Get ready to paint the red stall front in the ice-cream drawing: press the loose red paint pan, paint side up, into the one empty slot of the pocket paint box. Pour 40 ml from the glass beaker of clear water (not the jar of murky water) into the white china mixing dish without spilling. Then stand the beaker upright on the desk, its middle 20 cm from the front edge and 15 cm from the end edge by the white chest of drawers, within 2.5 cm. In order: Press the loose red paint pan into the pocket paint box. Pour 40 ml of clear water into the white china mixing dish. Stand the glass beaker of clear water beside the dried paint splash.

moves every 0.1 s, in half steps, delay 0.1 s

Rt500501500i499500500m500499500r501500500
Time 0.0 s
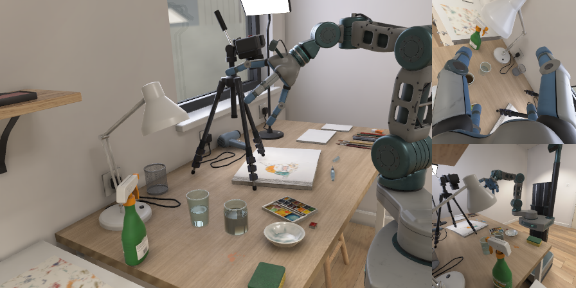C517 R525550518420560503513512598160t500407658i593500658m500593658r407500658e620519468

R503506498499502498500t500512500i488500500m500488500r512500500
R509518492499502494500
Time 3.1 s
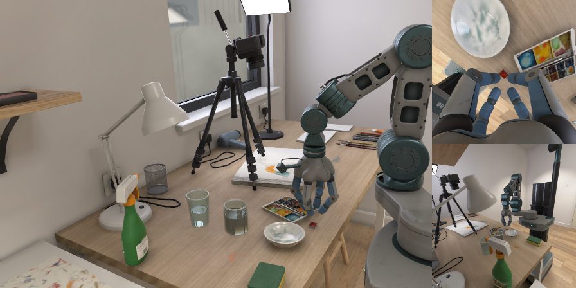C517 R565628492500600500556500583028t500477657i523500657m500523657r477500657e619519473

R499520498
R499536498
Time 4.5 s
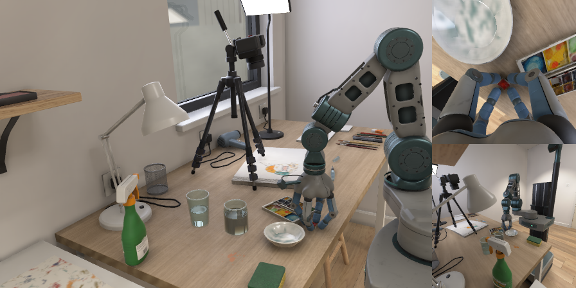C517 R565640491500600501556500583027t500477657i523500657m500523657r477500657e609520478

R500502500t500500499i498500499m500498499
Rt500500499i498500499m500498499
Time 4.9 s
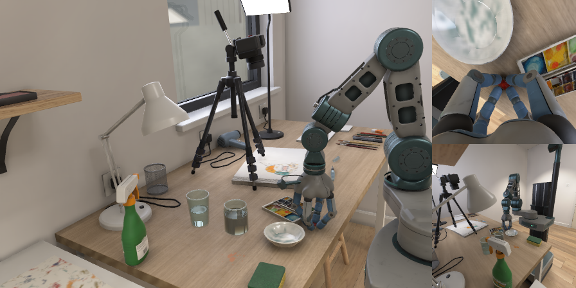C517 R565640491500600500556500583020t500480656i519500657m500519657r481500657e609520478

Rr501500500
hold
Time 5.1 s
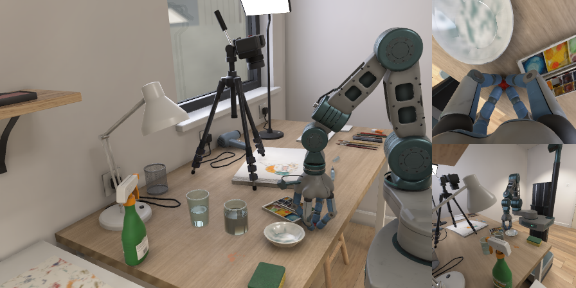C517 R565641491500600500556500583019t500481657i518500657m500519657r481500656e609520478

hold
hold
Re505506502
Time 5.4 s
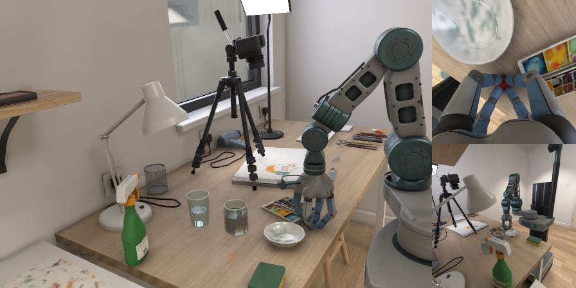C517 R565641491500600500556500583019t500481657i518500656m500519657r482500657e609520478

R498500501
R500498500
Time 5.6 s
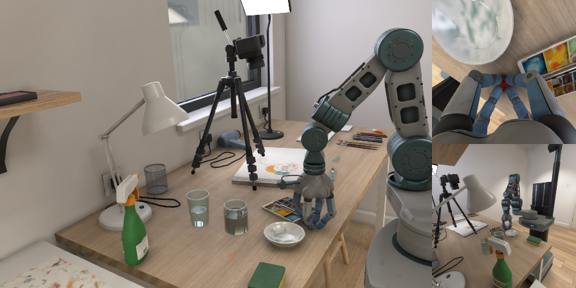C517 R565640491500600500556500583019t500481657i518500656m500519657r482500657e610520478

R498492501
R501486502
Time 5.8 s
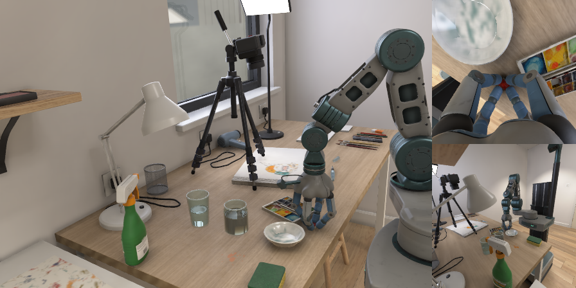C517 R565640491500600500556500583019t500481657i518500656m500519657r482500657e610520478

R499476510500502500500
R495470519500508500500
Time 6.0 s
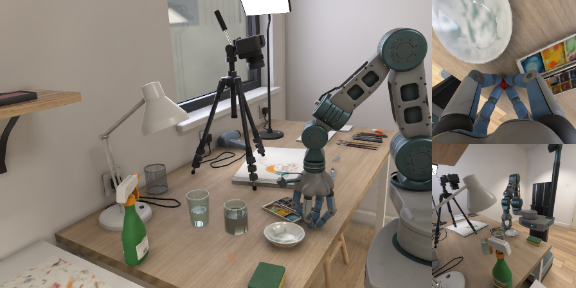C517 R565638492500600500556500583019t500481657i518500656m500519657r482500657e611520477

R489472538500514500500
R485478554500520500500m500499500e496508514
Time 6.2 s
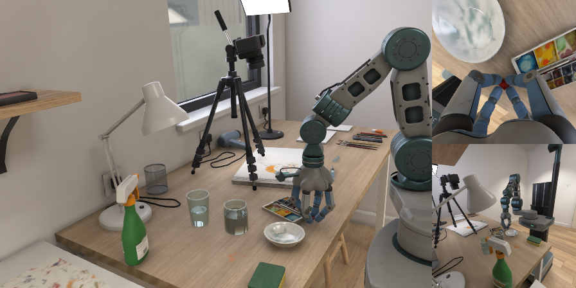C517 R564635494499600500559500581019t500481657i518500656m500519657r482500657e613520477

R479488569500526500500e483512523
R480496575500528500500e473512529
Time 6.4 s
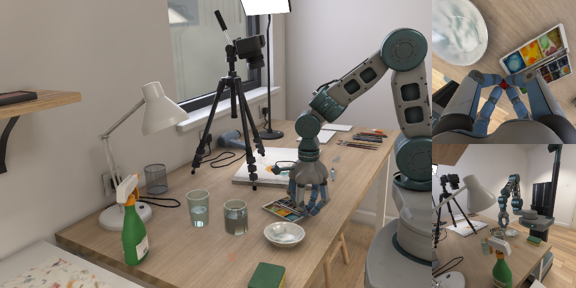C517 R562633503500600500567500574019t500481657i518500656m500519657r482500657e612521480

R479504574500526500500e469514534
R482508565500524500500
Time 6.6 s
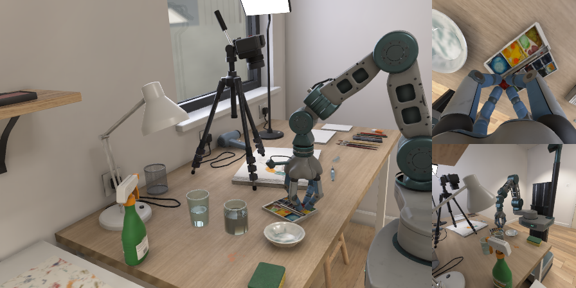C517 R560633509500600500572500569019t500481657i518500656m500519657r482500657e610522482

R488510548501518502500
R492512530503512501500
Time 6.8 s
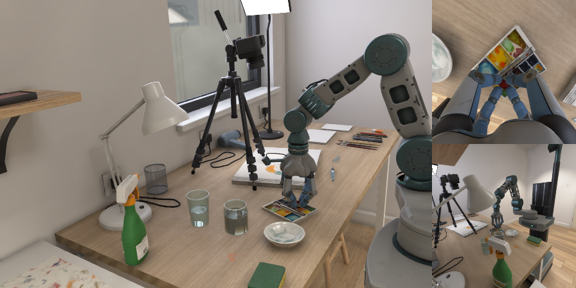C517 R558634515500600499578501563019t500481657i518500656m500519657r482500657e607523485

R495510512
R497506504
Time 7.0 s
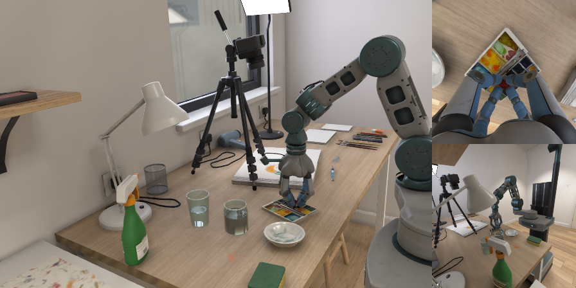C517 R557635518500600500580500560019t500481657i518500656m500519657r482500657e605524487

hold
hold
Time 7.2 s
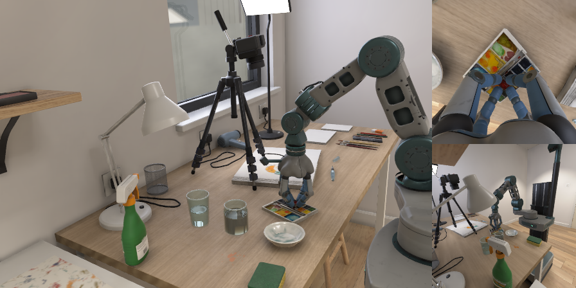C517 R557636518500600500580500560019t500481657i518500656m500519657r482500657e604524488

hold
R501504497
R501510497497500499500
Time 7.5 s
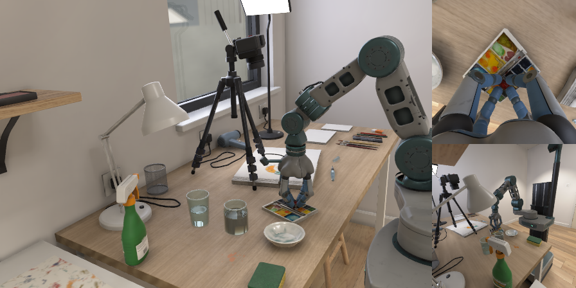C517 R557636518499600501580500560019t500481657i518500656m500519657r482500657e604524487

R499510498
R498506501
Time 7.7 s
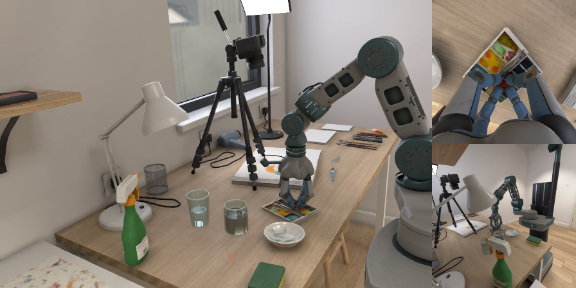C517 R557637517500600500580500560019t500481657i518500656m500519657r482500657e604525488

R500502500m500499500
Rt500499500i501500500m500501500r499500500
